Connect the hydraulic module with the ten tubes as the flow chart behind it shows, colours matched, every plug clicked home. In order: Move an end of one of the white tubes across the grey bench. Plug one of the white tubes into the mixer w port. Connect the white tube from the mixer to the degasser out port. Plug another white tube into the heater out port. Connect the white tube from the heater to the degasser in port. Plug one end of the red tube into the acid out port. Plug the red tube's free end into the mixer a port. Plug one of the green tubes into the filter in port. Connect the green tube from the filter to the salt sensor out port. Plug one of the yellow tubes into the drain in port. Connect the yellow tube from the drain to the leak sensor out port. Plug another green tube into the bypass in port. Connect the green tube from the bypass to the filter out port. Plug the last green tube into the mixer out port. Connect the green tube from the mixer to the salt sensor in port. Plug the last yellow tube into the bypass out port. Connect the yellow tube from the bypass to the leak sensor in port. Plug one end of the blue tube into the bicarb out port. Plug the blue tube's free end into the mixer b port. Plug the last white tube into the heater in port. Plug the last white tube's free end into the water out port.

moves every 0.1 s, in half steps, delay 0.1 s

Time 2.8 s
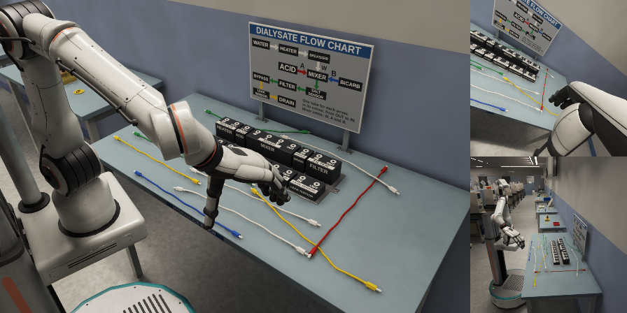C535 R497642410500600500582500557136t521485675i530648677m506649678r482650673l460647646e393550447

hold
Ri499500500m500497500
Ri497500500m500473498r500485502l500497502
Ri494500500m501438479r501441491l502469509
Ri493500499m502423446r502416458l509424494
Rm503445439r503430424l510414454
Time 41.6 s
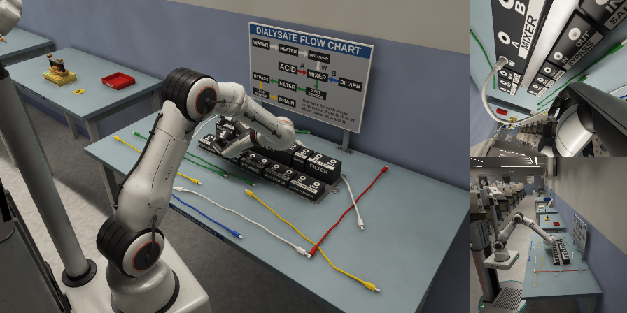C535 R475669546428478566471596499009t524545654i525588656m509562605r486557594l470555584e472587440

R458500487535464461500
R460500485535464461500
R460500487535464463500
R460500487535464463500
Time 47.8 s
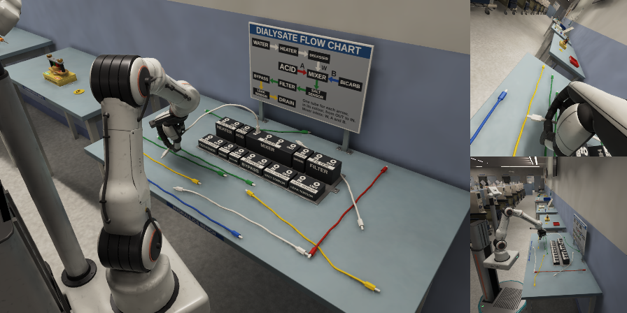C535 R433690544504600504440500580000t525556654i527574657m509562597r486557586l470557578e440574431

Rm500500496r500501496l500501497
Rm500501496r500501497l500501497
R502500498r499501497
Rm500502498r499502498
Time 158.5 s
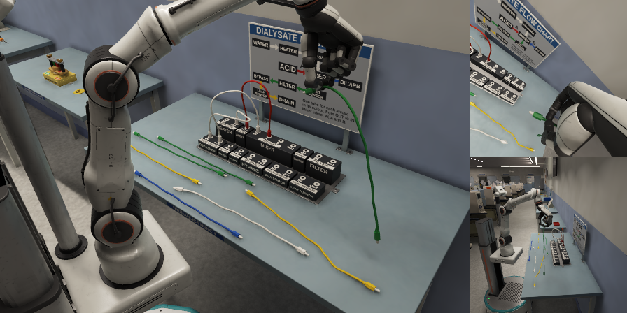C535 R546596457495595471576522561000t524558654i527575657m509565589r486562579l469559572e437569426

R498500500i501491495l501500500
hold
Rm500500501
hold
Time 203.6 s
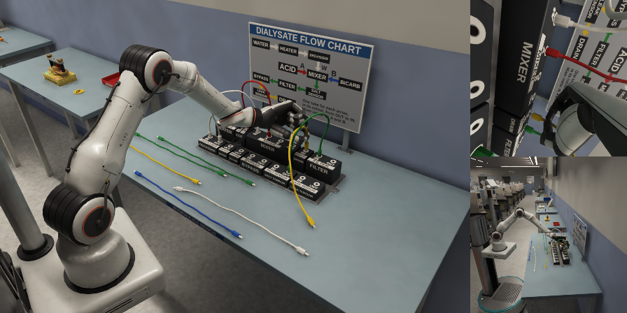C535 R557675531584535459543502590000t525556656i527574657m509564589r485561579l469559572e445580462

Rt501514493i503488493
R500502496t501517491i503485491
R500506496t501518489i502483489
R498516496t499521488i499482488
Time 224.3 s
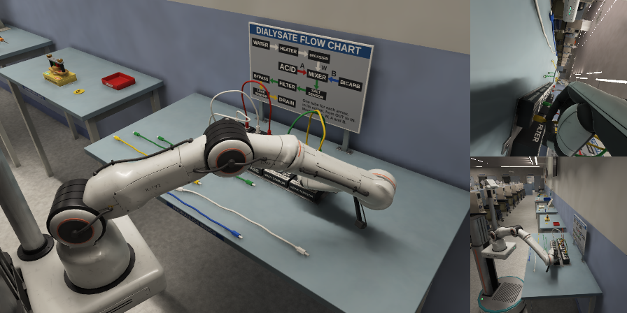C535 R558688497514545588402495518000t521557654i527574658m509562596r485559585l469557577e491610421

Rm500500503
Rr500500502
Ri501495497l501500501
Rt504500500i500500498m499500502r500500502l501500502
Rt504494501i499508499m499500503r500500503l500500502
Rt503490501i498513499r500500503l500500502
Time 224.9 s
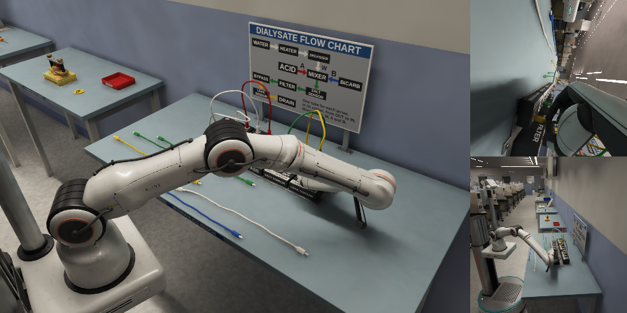C535 R558688497514545588402495518000t521556654i527575658m509562599r486558589l470556580e491610421

Rt503490500i498512499m500500503r500500503l500500503
Rt501494500i499507500m500500503
Rt500498500m500500503r500499502
Rl501500501
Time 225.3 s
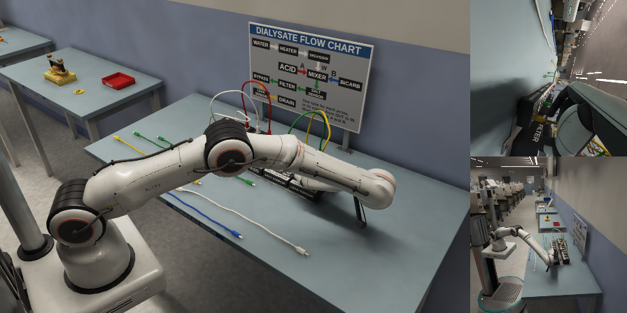C535 R558687497514545588402495518009t525545654i525589656m509562603r486558592l469556584e491610422

hold
Rm500500501
hold
hold
R496494486i500499500
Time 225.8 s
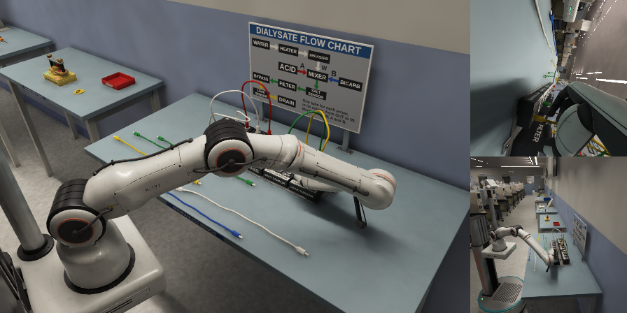C535 R558687497514545588402495518009t524545655i525589656m509562605r486557594l470556585e491610421

R495488472
R493478456
R487474452500498496500
R467468473502486486500
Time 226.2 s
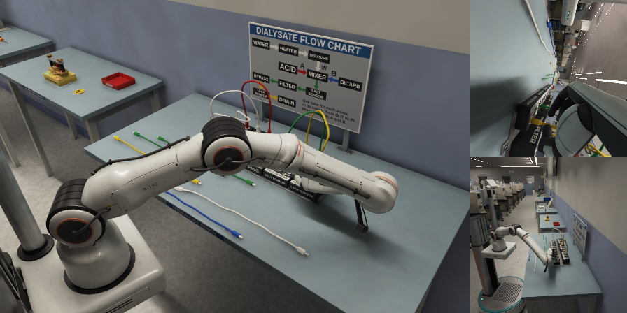C535 R557685490514545588402495518009t524545655i525589657m509562605r486557594l470556585e490607419

R444464505505472474500
R418460510505462464500
R396460499507456458500
R382464509507452456500
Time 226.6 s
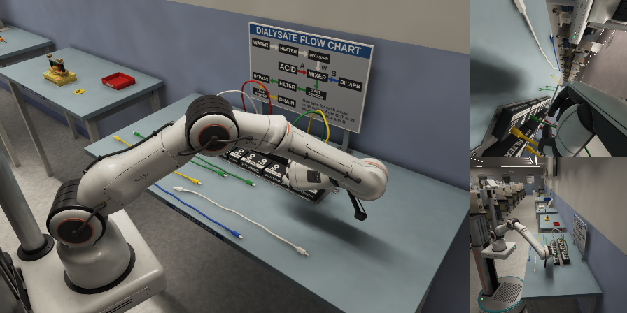C535 R543677489505539592401517498009t524545655i525589657m509562605r486557594l470556585e484594419

R381474529505452458500
R383484547503452458500
R380490559503450456500
R384492565505450456500
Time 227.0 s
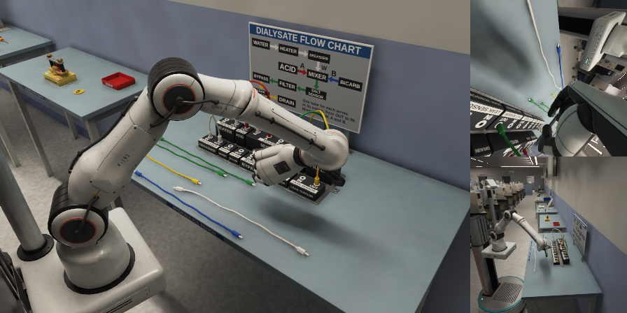C535 R517672496487536592418549469009t524545655i525589657m509562605r486557594l470556585e468575423

R388492565505452458500
R392494565505452458500
R394494567505452458500
R398494567507452458500
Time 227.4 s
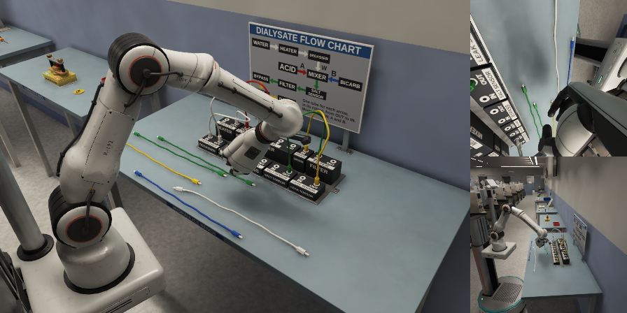C535 R492671510467540586454572449009t524545655i525589657m509562605r486557594l470556585e451564429

R402496565507454458500
R406498568507454460500
R408500570507452460500
R410504570507452460500
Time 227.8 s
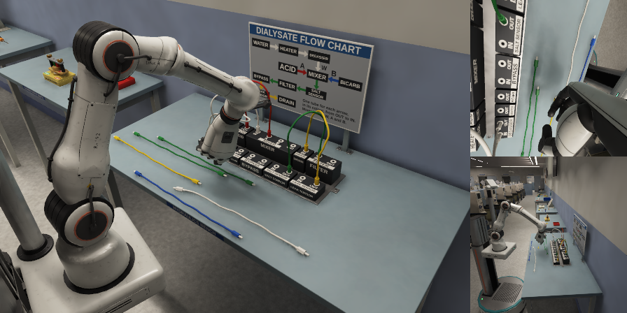C535 R470672525452548573499583445009t524545655i525588657m509562605r486557594l470556585e436559432

R410506574507452458500
R410510578507454460500
R410512580509454460500
R412512580509454460500
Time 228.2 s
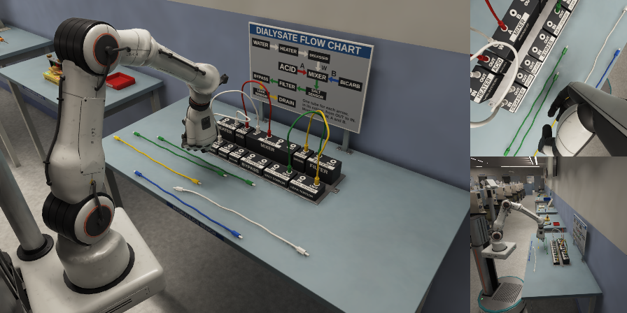C535 R450675541444561557543579457009t524545655i525588657m509562605r486557594l470556585e426558437

R410512582511452460500
R408516582511454460500
R408516580513454460500
R410518578513454460500
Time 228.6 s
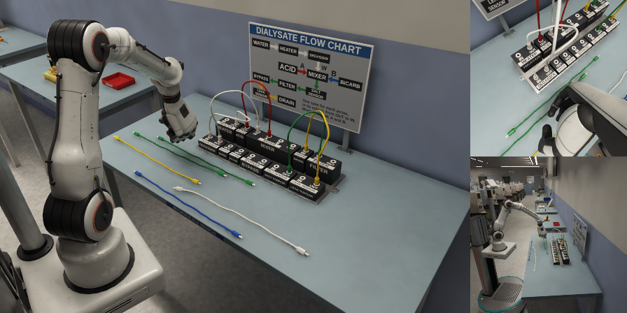C535 R430679559447574541576563484009t524545655i525588657m509562605r486557594l470556585e418560445

R412518576513454460500
R414522576513454462500
R416524574513454462500
R418526572513454460500
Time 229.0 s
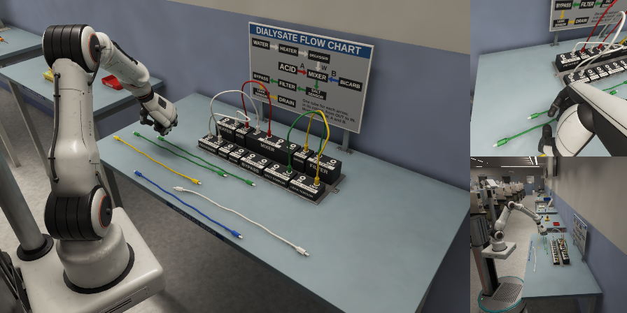C535 R411684575458586530590538520009t524545655i525588657m509562605r486557594l470556585e409564455

R418528568513456460500
R428532558513462466500
R443536549513468472500
R463538531509478480500
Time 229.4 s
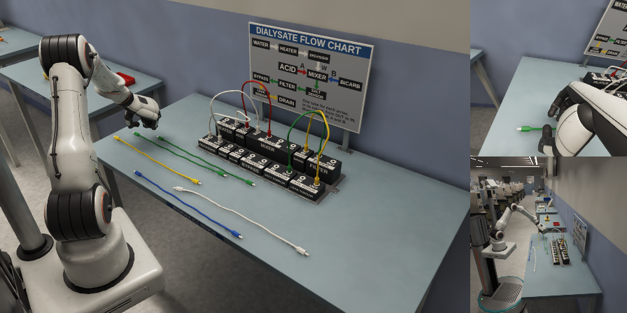C535 R395691589473593525585511551009t524545655i525588657m509562605r486557594l470556585e400573465

R484534516506490490500
R500520504
hold
R504498498
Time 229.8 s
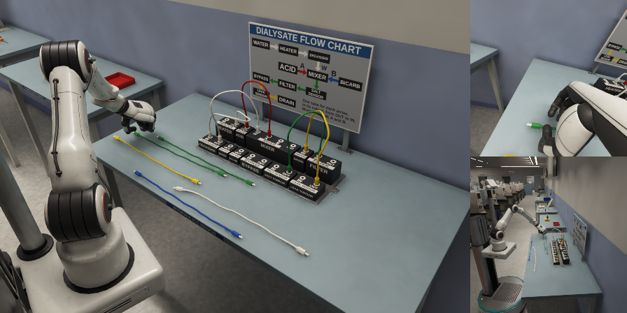C535 R391697593478594526581503558009t524545655i525588657m509562605r486557594l470556585e396578470

hold
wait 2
R504498498
hold
R504498496
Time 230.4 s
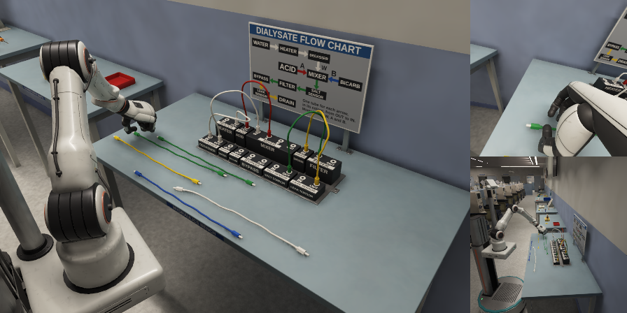C535 R392697593478594526582503558009t524545655i525588657m509562605r486557594l470556585e396578470

hold
hold
hold
R500508498
R500518496
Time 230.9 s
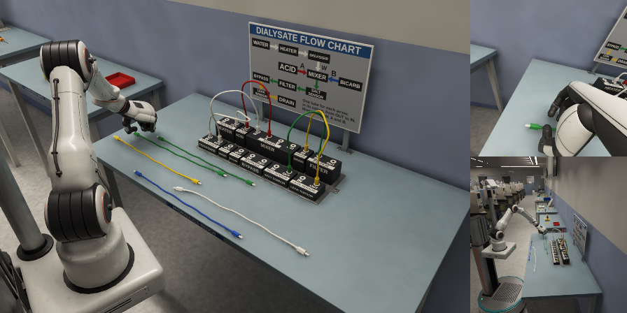C535 R392697592478594526582503558009t524545655i525588657m509562605r486557594l470556585e397577469

R500528496
R502530496
R502528496
R502520496500500500500
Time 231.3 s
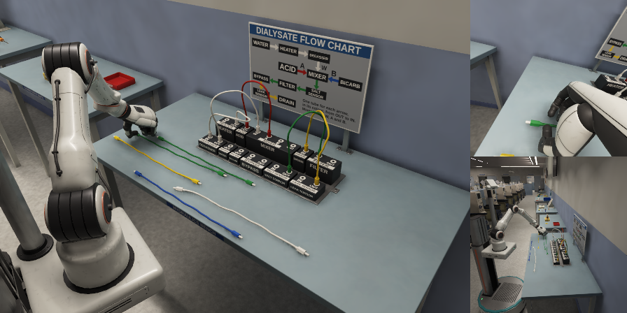C535 R392703592478594526582503558009t524545655i525588657m509562605r486557594l470556585e396580472

R500514498
R500510498
hold
hold
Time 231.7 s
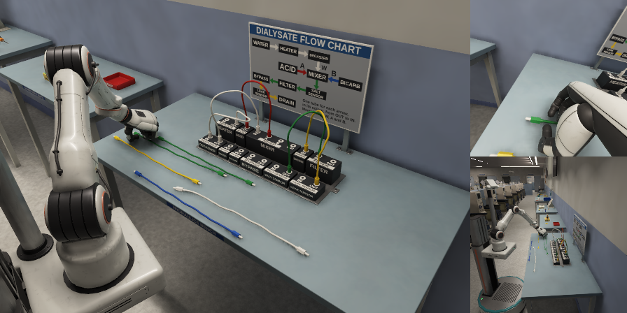C535 R392706592478594526582503558009t524545655i525588656m509562605r486557594l470556585e396582473

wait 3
R498498498
hold
Ri499500500
hold
hold
R500500498t500505500i500495500
R500502500
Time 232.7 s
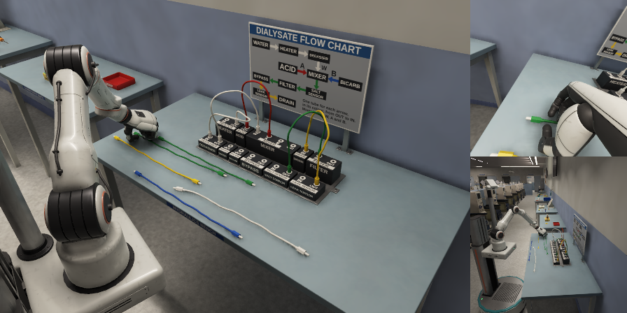C535 R392706592478594526582503558009t524545655i525588656m509562605r486557594l470556585e396582473

hold
R498502498t500503500i500496500
Ri500496500
Rt500502500i500496500
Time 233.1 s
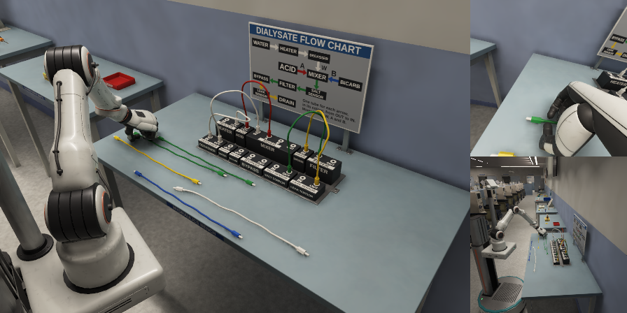C535 R392707592478594526582503558001t524550654i525584656m509562605r486557594l470556585e396582473

Rt500503500i500496500
Rt500503500i500496500
Rt500503500i501496500
R502500498t500503500i501496500
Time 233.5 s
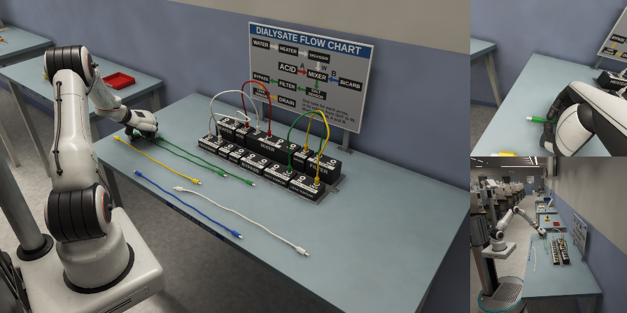C535 R392707592478594526582503558000t524553654i526579656m509562605r486557594l470556585e396582473

R500494498t500504500i501496500
R500484498i500495500
R500470498t499505499i500495499
R500458498t500507496i501493496m500500498r500500499l500500499
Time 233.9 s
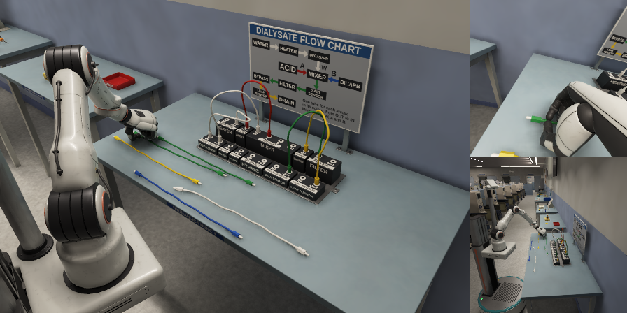C535 R392706592478594526582503558000t525555656i527577658m509562605r486557594l470556585e396581473

R500454498t502515492i503486492m500499495r500500496l500500496
R500458498t502520489i504481488l501500496
R500474498m500500495r500500496l501501496
Rm500500495r500500496l501501496
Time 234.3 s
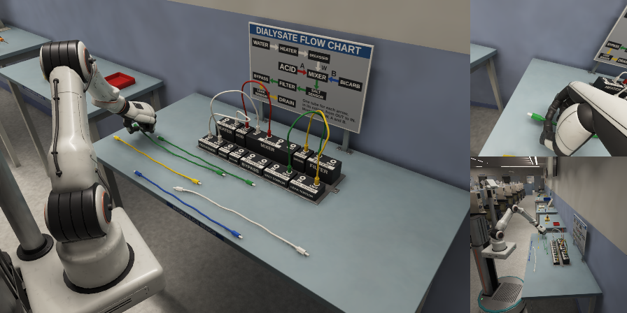C535 R392697592478594526582503558000t526556655i528575657m509561601r486557590l470556581e396577469

Rr500501496
Rm500500496r500501496l501501497
Rm500500496r500501496l500501497
R504498496m500500496r500501496l500501497
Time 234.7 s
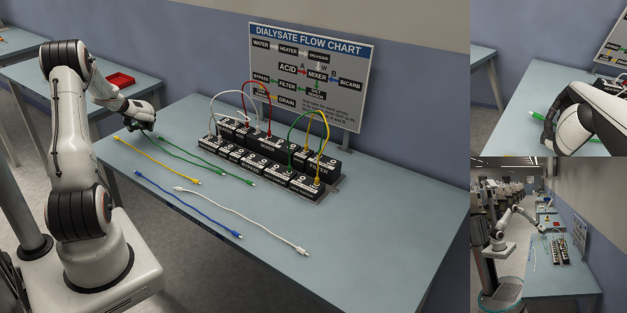C535 R392696592478594526582503558000t525557655i527575657m509561596r486558586l470557577e397577469

R516492488498498498500m500500496r500501496l500501497
R533486477496496494500m500501497l500501497
R555480463494496492500r499502498l500501498
R571474452490494490500m500502498
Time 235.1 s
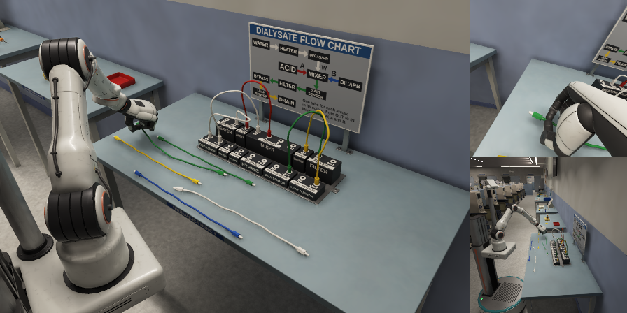C535 R395695590480595524581502559000t525557655i527575657m509562591r486559581l469559573e398575467

R588470442488492486500r499502499
R594468438488492484500
R600466435486492484500
R598466435486490484500r500501499
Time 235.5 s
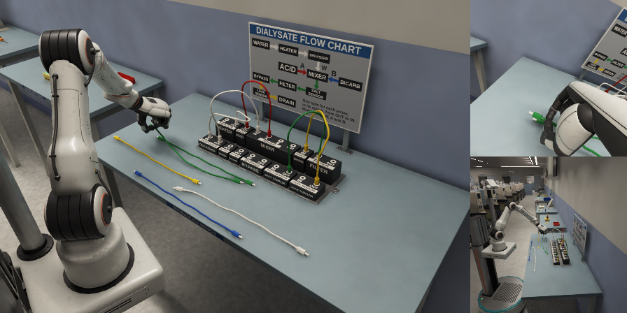C535 R414689578488598517578499563000t525557655i527575657m509564589r486560580l469559572e404567459

R598468433486490482500
R598470431485490480500
R596470430485490478500
R594472428485488478500
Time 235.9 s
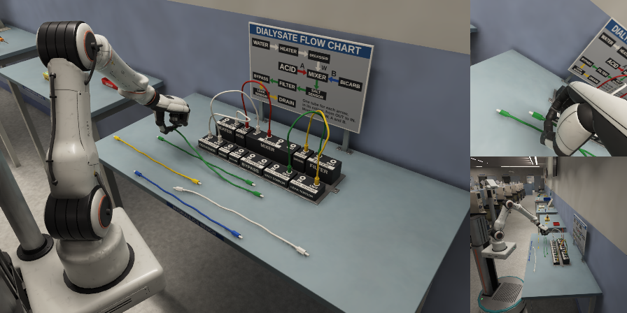C535 R436683563500600506572496569000t525557655i527575657m509564589r486561579l469559572e410561448

R592474424483488476500
R590474422481488475500
R586476422481488473500
R586476422481486471500
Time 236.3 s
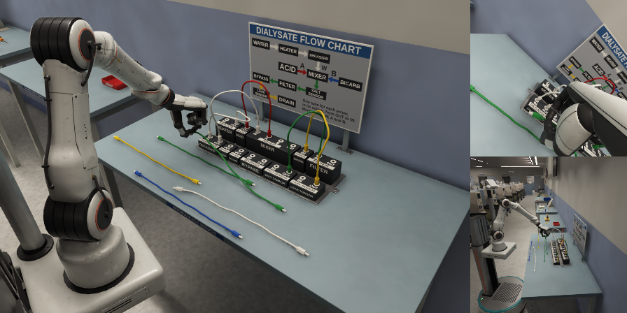C535 R457677546517598495564493576000t525557655i527575657m509564589r486561579l469559572e414556437

R590476424479484469500
R594476432479484465500
R596474442477482463500
R597470451473480459500
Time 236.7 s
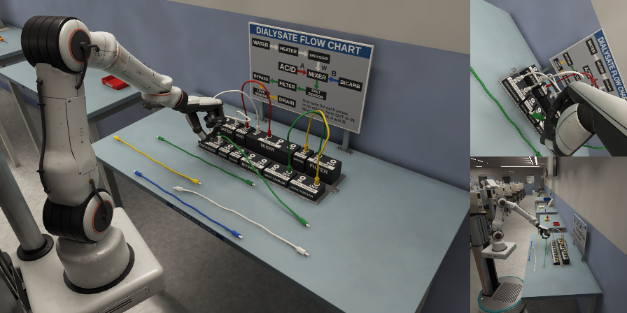C535 R478672530539591484553491584000t525557655i527575657m509564589r486561579l469559572e415554429

R589468462471480455500
R575470474469480453500
R540470491467480453500
R508474506467480453500
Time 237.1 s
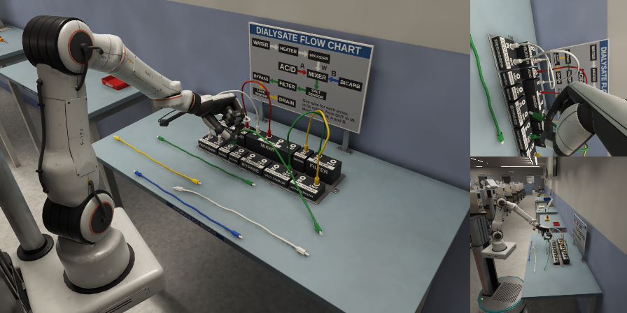C535 R499664520568569475537496593000t525557655i527575657m509564589r486561579l469559572e417554428

R497504532475486461500
R507542552483492474500
R522566561490496486500
R533570555
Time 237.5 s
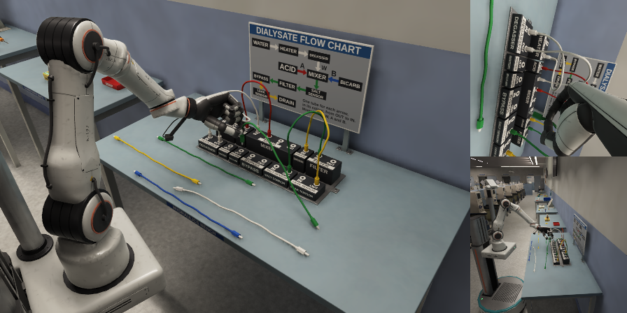C535 R502664526586544472528506596000t525557655i527575657m509564589r486561579l469559572e418558441

R533562543
R523546533
R511526520
R506514510
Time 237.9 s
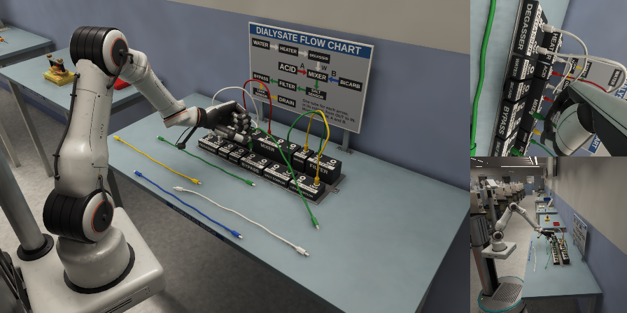C535 R508677536587541471528507596000t525557655i527575657m509564589r486561579l469559572e424567456

R502506504
R500500502502498500500
hold
hold
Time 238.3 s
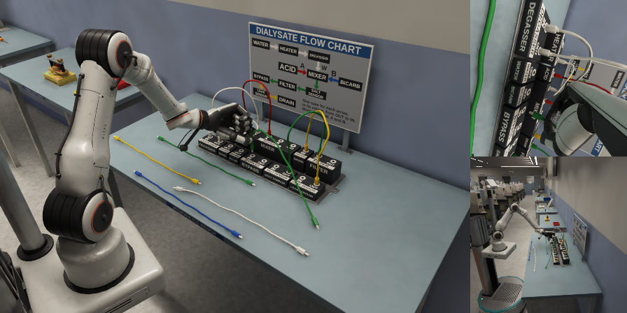C535 R509679538587541473527506596000t525557655i527575656m509564589r486561579l469559572e425569458

hold
hold
hold
hold
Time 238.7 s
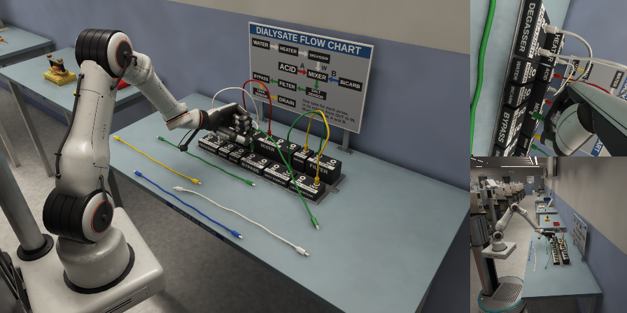C535 R509679538587541473527506596000t525557655i527575656m509564589r486561579l469559572e425568458

R502504498496500502500
R504510498494500502500
R504514496
R500516496498500500500
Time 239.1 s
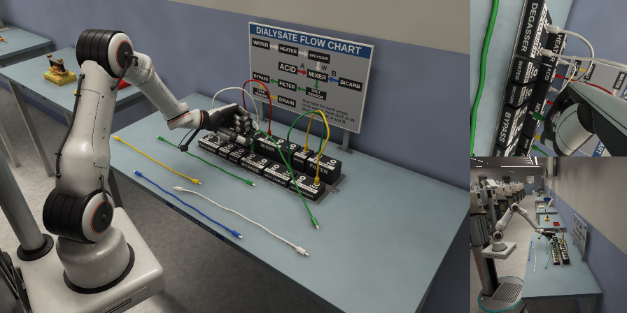C535 R510680538587541472526509596000t525557655i527575656m509564589r486561579l469559572e425569458

R498514496
R500512498
R500506498
R500502498
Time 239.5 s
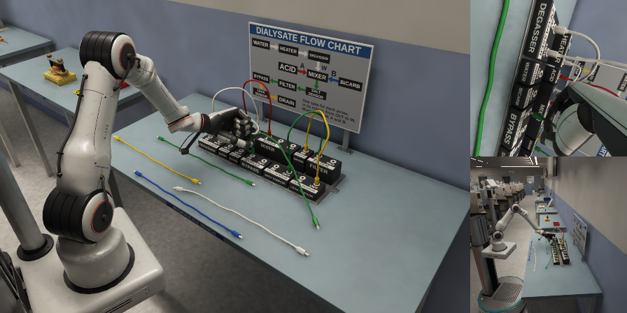C535 R510683538587541472526510596000t525557655i527575657m509564589r486561579l469559572e426571460

hold
hold
R500506496
R500512496
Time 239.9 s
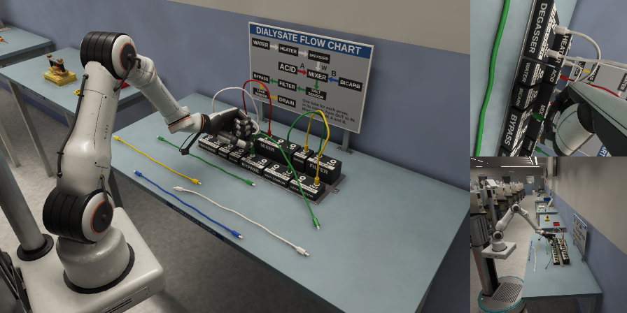C535 R510684538587541472526509596000t526557655i526575657m509564589r486561579l469559572e426571460

R500518496
R500520496
R500520496
R500524494
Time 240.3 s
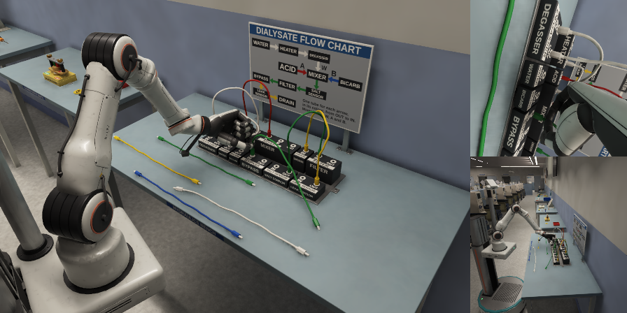C535 R510685538587541472526509596000t526557655i526575657m509564589r486561579l469559572e427572462

R500528494
R500532492
R500532492
R500534494
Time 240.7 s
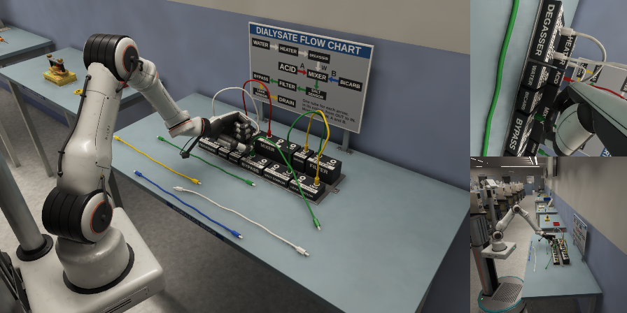C535 R510687538587541472526509596000t526557655i527575656m509564589r486561579l469559572e427573463

hold
hold
R500508494
R500488494
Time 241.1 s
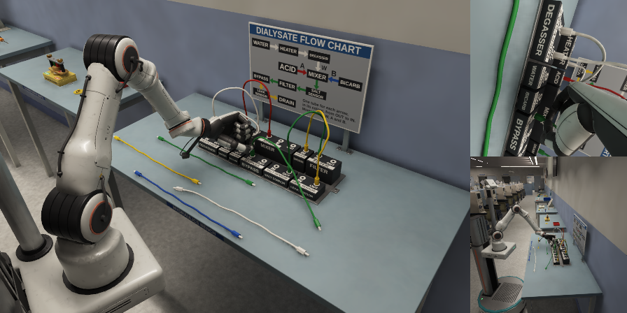C535 R510688538587542473526508596000t525557655i527575656m509564589r486561579l469559572e427573463

R502488494
hold
R502494496500502498500t501517490i503484490
Rt501513493i503488493m500501499r500501499l500501499
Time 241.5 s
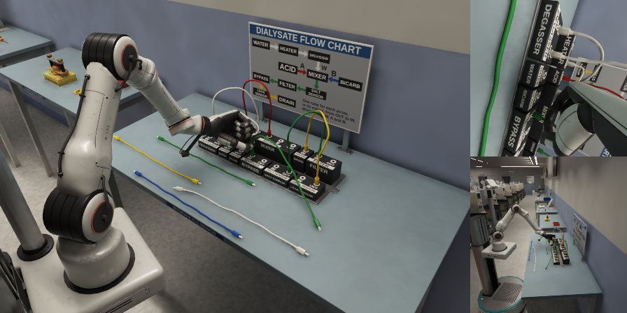C535 R510686538587542472526510596000t526557655i526575657m509564589r486561579l469559572e427572461

R500496498t500510495i502491495
Rt499511494i500490494
Rt498507495i499493495m500499503r500499502l501499502
Rt498497498i498504498m500497510r500496509l502497507
